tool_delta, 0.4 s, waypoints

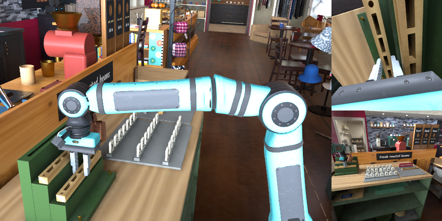R -229 523 820, 1 100 0, -98 1 19, 25. Base. Camera 624, 2 36 93, 100 -5 0

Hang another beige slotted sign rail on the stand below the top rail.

R500500506500500500475
